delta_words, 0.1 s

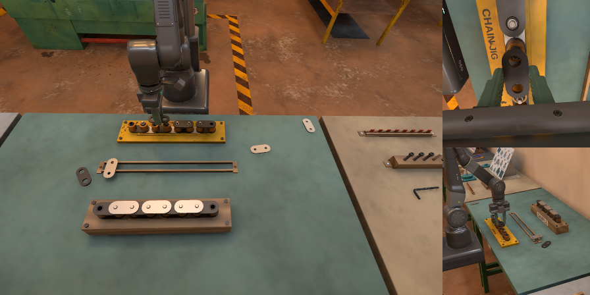R -186 544 527, 0 100 0, 3 0 -100, 33. Base. Camera 626, 4 80 60, 100 -5 0

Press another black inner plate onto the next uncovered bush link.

R right 1 down 8 ccw 1 close 33 B500500500
